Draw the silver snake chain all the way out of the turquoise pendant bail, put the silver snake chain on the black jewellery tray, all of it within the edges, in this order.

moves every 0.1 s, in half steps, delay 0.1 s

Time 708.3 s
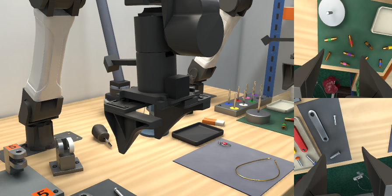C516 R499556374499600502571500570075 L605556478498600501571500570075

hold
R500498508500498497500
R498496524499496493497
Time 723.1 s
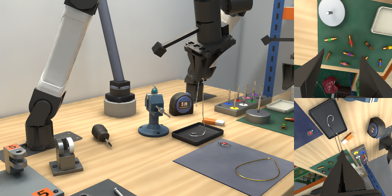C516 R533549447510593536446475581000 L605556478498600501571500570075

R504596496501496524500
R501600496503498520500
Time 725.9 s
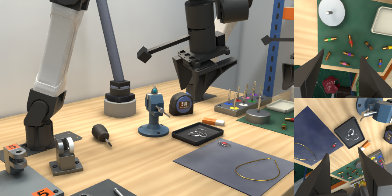C516 R525551431510596527459479589060 L605556478498600501571500570075

hold
hold
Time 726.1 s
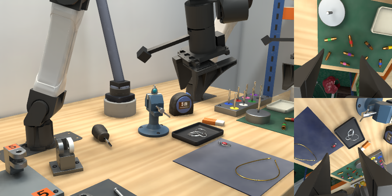C516 R525551430510596527460479589060 L605556478498600501571500570075

hold
hold
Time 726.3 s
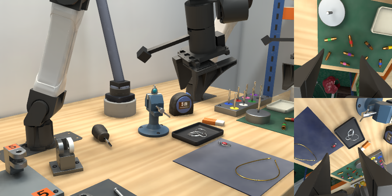C516 R525551430510596527460479589060 L605556478498600501571500570075

hold
hold
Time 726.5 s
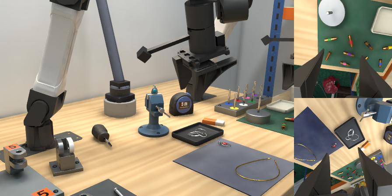C516 R525551430510596527460479589060 L605556478498600501571500570075

hold
hold
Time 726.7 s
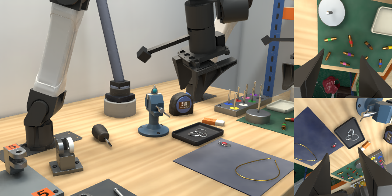C516 R525551430510596527460479589060 L605556478498600501571500570075

done
